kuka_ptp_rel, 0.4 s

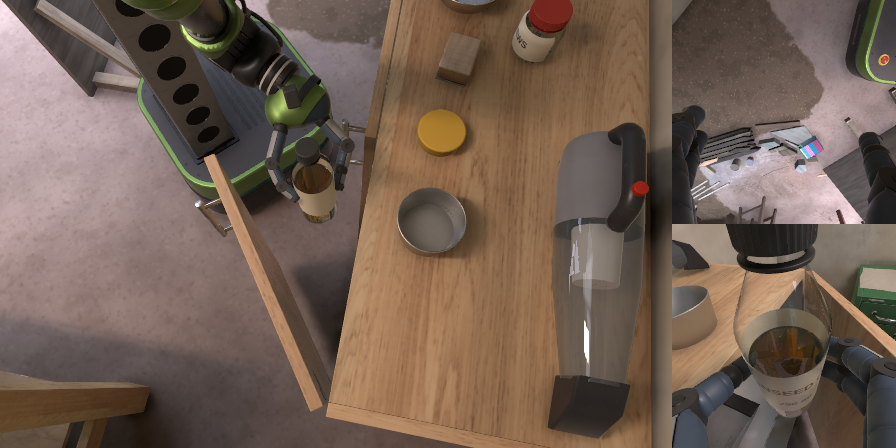R joints -48 -58 81 -60 -85 -97, -54 -587 828, -32 -87 -37, -94 34 0, 46, tips 0 -30 144, 12 33 146, -12 34 146. L joints 0 41 32 0 -113 0, 600 220 850, 0 0 -100, -100 0 0, 126, tips 0 75 145, 12 -74 147, -12 -74 147. Torso joints 728. Camera -167 -829 1460, 16 27 -95, 83 -56 -2

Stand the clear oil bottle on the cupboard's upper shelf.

R: PTP_REL {A1 -0.03, A2 -0.12, A3 0.17, A4 0.03, A5 -0.04, A6 -0.04}
R: GRIP(31.4)
L: PTP_REL {A1 0.01, A2 -0.11, A3 0.28, A4 -0.01, A5 -0.17, A6 -0.02}
SET_torso({t1 -37.8})
